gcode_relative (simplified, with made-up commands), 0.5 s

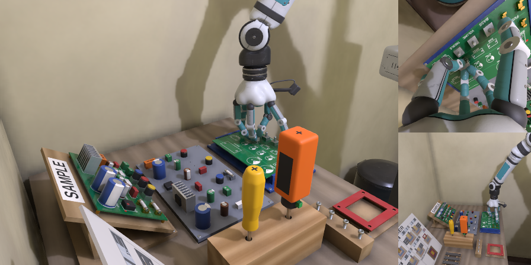R 514 -83 41, -2 11 -99, 93 36 2, 7, tips 0 -11 146, 89 -29 145, 7 9 146, -7 10 146, -89 -29 145. Base. Camera 790 604 420, -16 -88 -45, -98 19 -3

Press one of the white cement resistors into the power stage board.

G91 G1 X0.5 Y-0.4 Z-2.4 A0.0 B0.0 C0.0 S0.0
M100 (thumb) 0.0 2.9 -1.9
M100 (middle) -1.4 -1.7 -1.6
M100 (ring) 1.0 -2.2 -1.8
